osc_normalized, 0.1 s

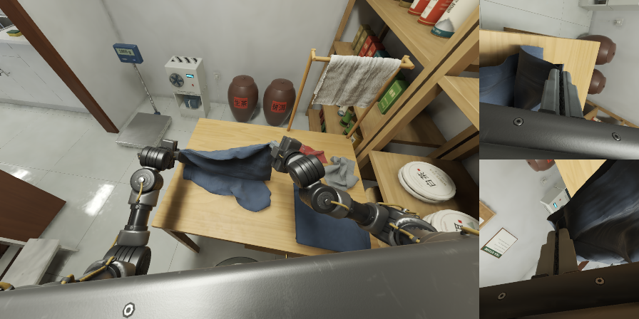R 536 -175 1055, 87 16 -47, -50 37 -79, 2. L 636 226 943, 71 -4 -70, 67 -27 69, 3. Base. Head -6 54. Camera 123 -7 1557, 58 -6 -81, -10 -100 0

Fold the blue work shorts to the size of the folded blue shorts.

[0.000, 0.000, 0.000, 0.000, 0.000, 0.000, 0.99, 0.000, 0.000, 0.000, 0.000, 0.000, 0.000, 1.00, 0.000, 0.000, 0.000, 0.000, 0.000]
